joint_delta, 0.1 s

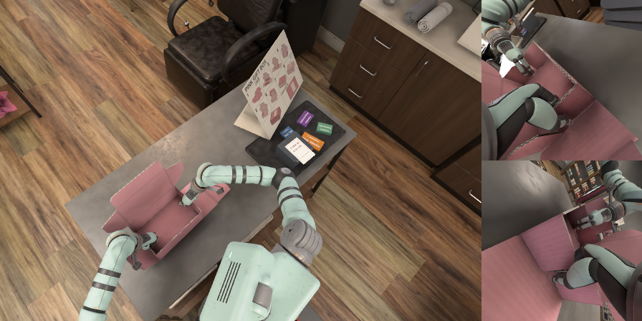R joints 47 49 -38 102 99 -73 -31, 503 -129 26, 30 2 -95, -3 100 1, 0, tips 12 36 104, 17 45 105, 1 44 104. L joints 65 47 -57 98 110 -84 -6, 467 93 30, -1 20 -98, -1 98 20, 0, tips 11 -32 104, 18 -41 104, 2 -43 106. Torso joints 237. Base. Camera 78 81 1252, 29 -36 -89, -73 -68 4

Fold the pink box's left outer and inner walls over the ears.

R498497499497497502497501t506533479i499478488m503489495 L499499499500493502500501t507466480i498515492m502511493 B500500500
